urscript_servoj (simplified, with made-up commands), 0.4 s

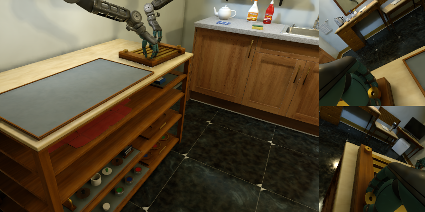R joints 51 40 -102 94 88 -74 -121, 268 -179 883, 2 -1 -100, -100 8 -2, 21, tips 14 27 125, 24 64 125, 6 64 125, -10 43 56. L joints 22 44 -108 119 44 -48 -62, -17 81 883, 0 -1 -100, 81 58 -1, 21, tips 16 -27 124, 25 -62 126, 6 -63 125, -11 -43 56. Torso joints 581. Base. Camera -1090 826 1295, 68 -53 -50, -59 -80 5
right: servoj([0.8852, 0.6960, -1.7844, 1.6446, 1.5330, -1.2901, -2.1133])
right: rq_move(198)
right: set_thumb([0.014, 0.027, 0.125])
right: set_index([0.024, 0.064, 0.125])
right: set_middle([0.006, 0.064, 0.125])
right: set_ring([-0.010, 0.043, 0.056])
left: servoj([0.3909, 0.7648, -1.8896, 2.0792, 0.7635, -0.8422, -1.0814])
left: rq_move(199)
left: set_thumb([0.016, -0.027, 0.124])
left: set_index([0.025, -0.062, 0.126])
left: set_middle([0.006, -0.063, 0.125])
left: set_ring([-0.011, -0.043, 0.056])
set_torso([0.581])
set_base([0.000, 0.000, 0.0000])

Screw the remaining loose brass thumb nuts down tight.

right: servoj([0.7197, 0.9518, -1.6420, 1.7718, 1.6262, -0.8020, -1.5708])
right: rq_move(237)
right: set_thumb([0.017, 0.043, 0.121])
right: set_index([0.023, 0.057, 0.123])
right: set_middle([0.006, 0.058, 0.123])
right: set_ring([-0.010, 0.042, 0.056])
left: servoj([0.6159, 0.3733, -2.1024, 1.9378, 1.0348, -1.3047, -1.6328])
left: rq_move(239)
left: set_thumb([0.016, -0.041, 0.121])
left: set_index([0.023, -0.055, 0.123])
left: set_middle([0.006, -0.058, 0.122])
left: set_ring([-0.010, -0.042, 0.056])
set_base([0.000, 0.000, 0.0002])
